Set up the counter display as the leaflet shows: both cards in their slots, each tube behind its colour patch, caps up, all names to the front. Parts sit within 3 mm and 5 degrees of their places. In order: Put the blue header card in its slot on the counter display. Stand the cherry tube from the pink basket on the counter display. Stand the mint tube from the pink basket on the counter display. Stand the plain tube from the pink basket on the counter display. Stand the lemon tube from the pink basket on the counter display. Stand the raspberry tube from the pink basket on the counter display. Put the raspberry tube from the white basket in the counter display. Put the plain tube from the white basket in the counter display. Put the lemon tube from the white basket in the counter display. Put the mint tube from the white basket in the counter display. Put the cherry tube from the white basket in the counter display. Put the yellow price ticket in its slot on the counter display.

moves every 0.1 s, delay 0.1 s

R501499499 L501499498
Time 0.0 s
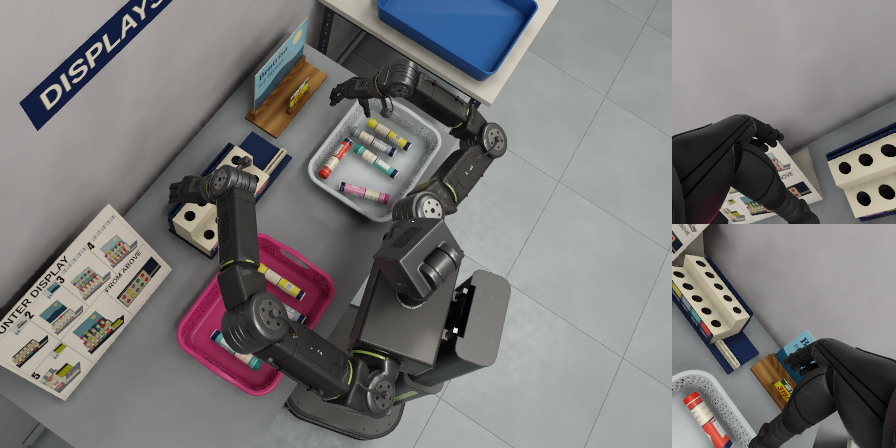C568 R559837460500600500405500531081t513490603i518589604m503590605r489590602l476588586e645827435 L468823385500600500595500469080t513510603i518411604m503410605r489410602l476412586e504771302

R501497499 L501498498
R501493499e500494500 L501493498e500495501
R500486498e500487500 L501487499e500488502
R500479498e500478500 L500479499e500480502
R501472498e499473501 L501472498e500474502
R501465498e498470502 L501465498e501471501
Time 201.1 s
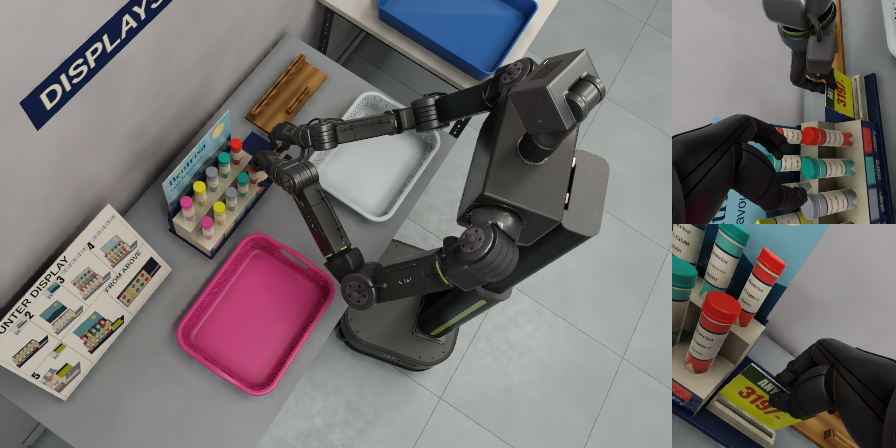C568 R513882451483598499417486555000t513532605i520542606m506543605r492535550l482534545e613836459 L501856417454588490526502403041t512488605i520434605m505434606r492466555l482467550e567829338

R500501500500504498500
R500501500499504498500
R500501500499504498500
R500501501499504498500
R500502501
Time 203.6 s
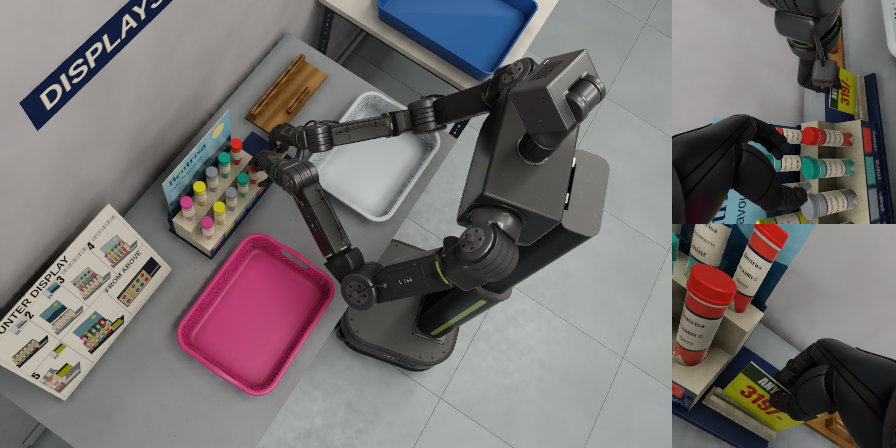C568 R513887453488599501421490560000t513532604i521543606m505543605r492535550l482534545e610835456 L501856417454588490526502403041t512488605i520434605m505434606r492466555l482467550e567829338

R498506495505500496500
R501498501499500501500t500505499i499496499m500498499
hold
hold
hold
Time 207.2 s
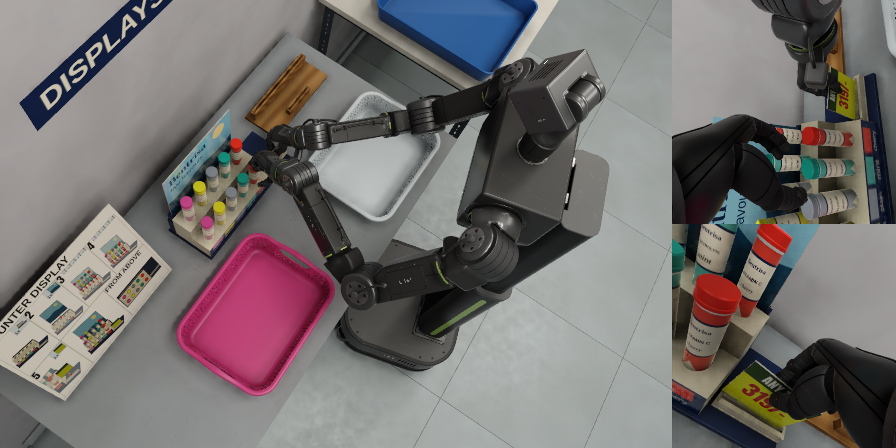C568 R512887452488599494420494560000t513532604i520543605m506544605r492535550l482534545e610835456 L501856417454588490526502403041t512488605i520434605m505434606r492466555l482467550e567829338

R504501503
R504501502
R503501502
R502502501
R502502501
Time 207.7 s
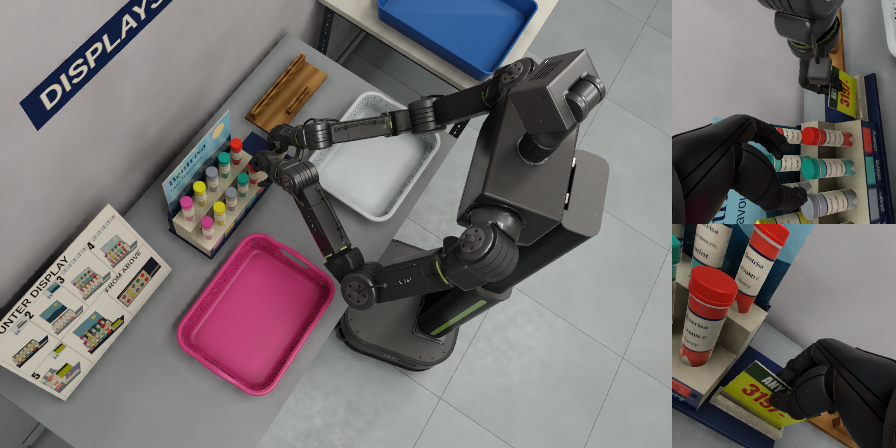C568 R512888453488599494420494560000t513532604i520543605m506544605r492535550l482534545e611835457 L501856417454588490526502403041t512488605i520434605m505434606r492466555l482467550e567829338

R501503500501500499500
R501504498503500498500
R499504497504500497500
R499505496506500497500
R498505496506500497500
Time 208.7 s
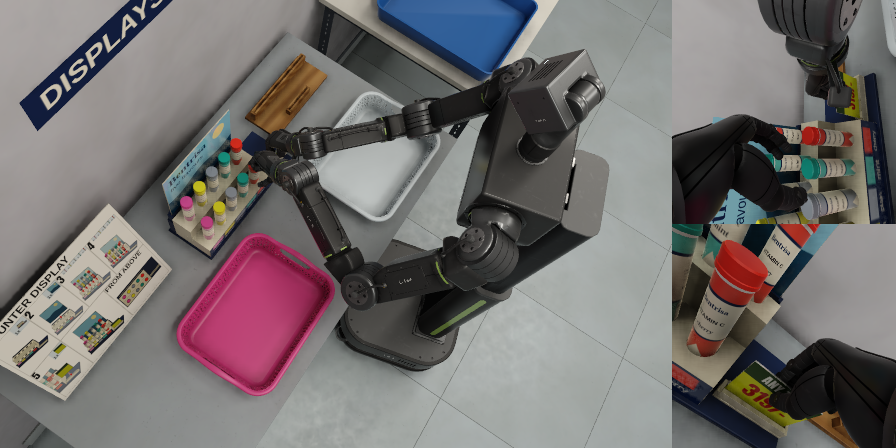C568 R512892451493600503420493559000t513532604i520543605m506544605r492535550l482534545e606833453 L501856417454588490526502403041t512488605i520434605m505434606r492466555l482467550e567829338

hold
hold
Rt500504498i499497499
Rt500501500i500499500m500499500
Rt500499500i500501500m500501500
Rt500499500i500501500m500502500
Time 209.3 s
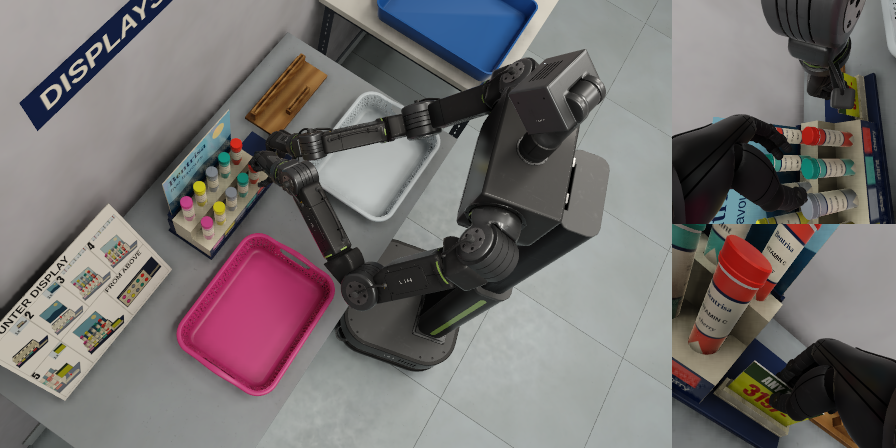C568 R512892451494600503420493559000t513531604i520543606m506544605r492535550l482534545e606833453 L501856417454588490526502403041t512488605i520434605m505434606r492466555l482467550e567829338

Rt500498500i500502500m500502500
Rt500498500i500503500m500503500
R501499500t500494500i500507500m500507500r500500501l500500501
Rt500495500i500509500m500507500
Rt500497500r500500502l500500502
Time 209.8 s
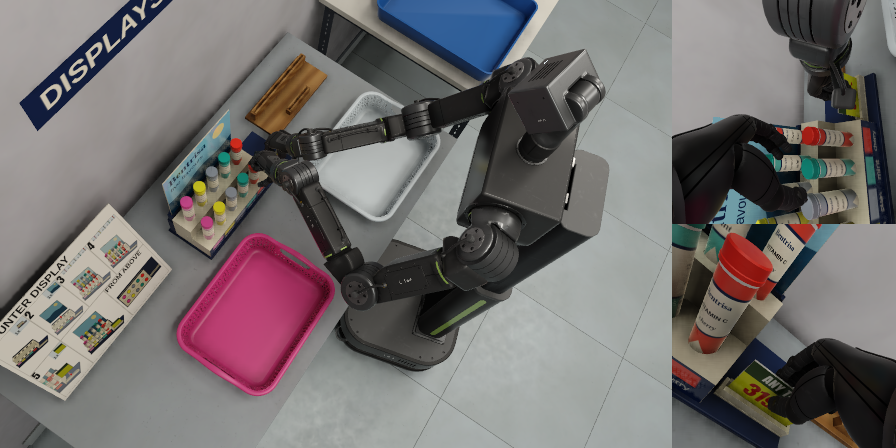C568 R512893451494600503420493559012t513526604i520550605m506551605r492535550l482534546e606833453 L501856417454588490526502403041t512488605i520434605m505434606r492466555l482467550e567829338

Ri500503500l500500502
R501498500r500500502 L501498500
R501492500l500500501 L501493500
R501484500r500500502l500500501 L501487500
R501473500 L501481500
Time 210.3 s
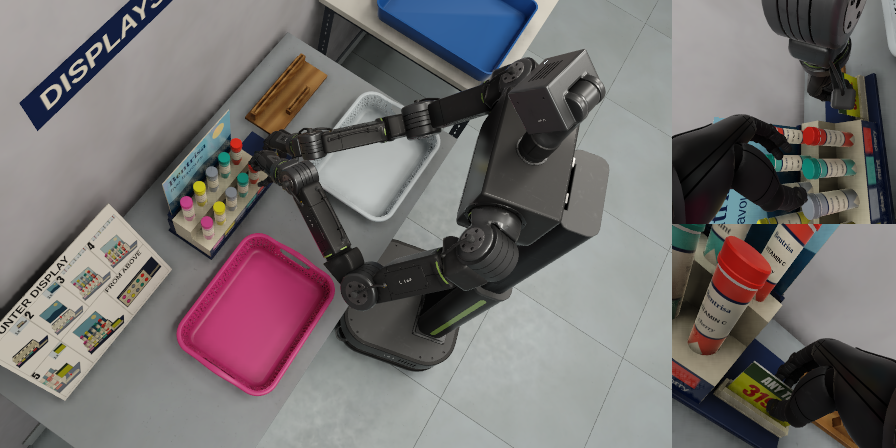C568 R512891451493600503419493559016t513525604i520553606m506553605r492535553l482534548e607833453 L501854417454588490525502403041t512488605i520434605m505434606r492466555l482467550e566828338

R502465502 L502478500
R507457508r500499501l500500501e507500517 L502475500
R512454516e510501523 L501473500
R517455523r500499501l501499501e514501528 L501473500
R520459528r500499501 L501475500
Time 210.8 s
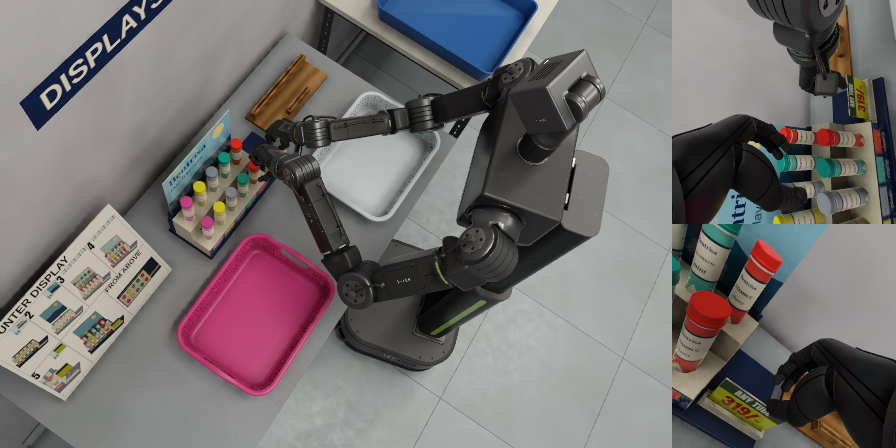C568 R514876455493600503420493559016t513525604i520553606m506553605r492534555l482534550e610834459 L501845417454588490525502403041t512488605i520434605m505434606r492466555l482467550e564826338

R520465528 L501477500
R518471525 L501480500
R513480517 L502486500
L501492499
L501496499
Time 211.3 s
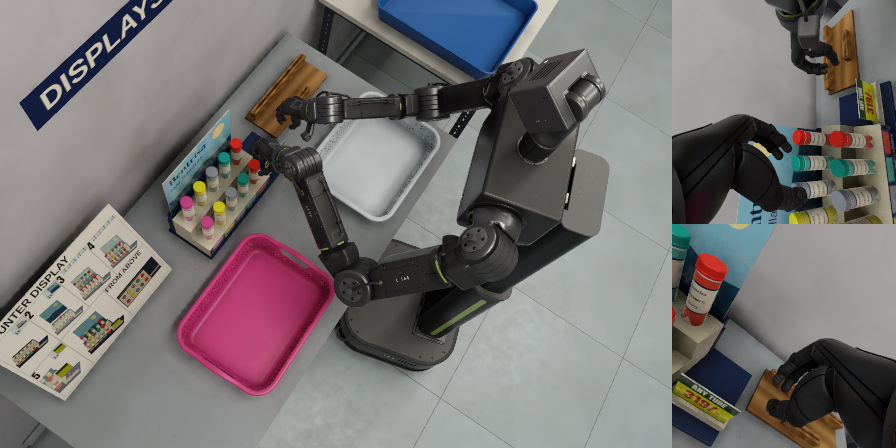C568 R520865463493600503420493559016t513525604i520553606m506553605r492534555l482533550e615834467 L502838417454588490526502403041t512488605i520434605m505434606r492466555l482467550e562824339

R502498501
hold
hold
hold
hold
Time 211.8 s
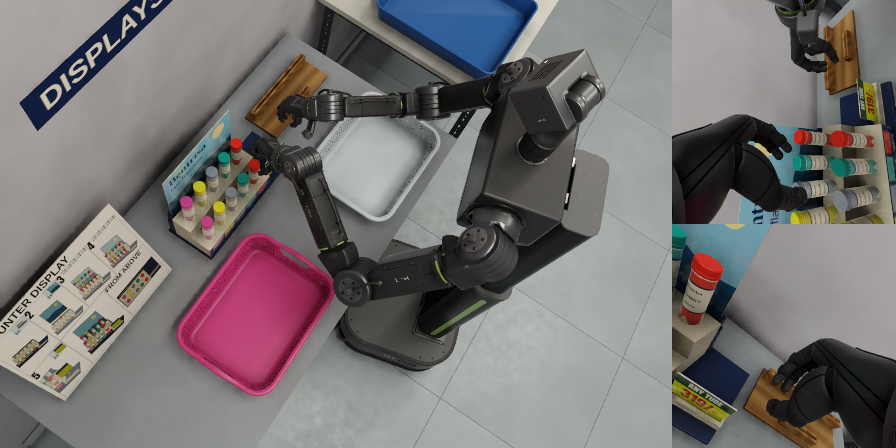C568 R520865464493600503420493559016t513525604i520553606m506553605r492534555l482533550e615834467 L501838417454588490526502403041t512488605i520434605m505434606r492466555l482467550e562824339

hold
hold
L502499500
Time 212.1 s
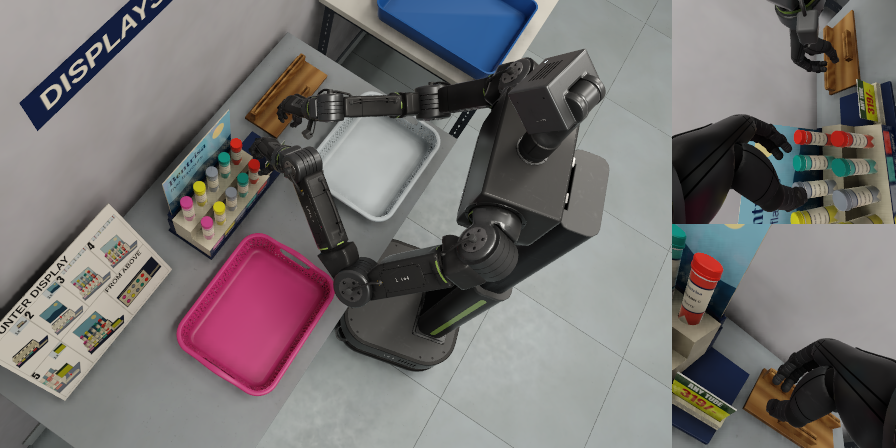C568 R520865464493600503420493559016t513525604i520553606m506553605r492534555l482533550e615834467 L501838417454588490526502403041t512488605i520434605m505434606r492466555l482467550e562824339

hold
hold
L501500500
hold
hold
L501499500
done
